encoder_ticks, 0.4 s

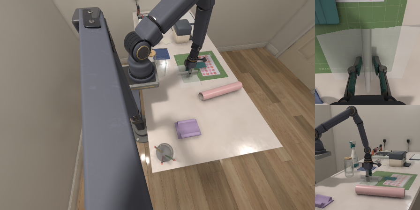R joints -24 58 1 109 -4 13 27, 456 161 17, 0 0 -100, 2 -100 0, 33. Camera 121 -397 637, 8 46 -89, 99 -17 0
1770,2705,2057,3292,2007,2193,2360,33

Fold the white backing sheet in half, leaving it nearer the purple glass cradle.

1770,2703,2057,3293,2007,2194,2360,20
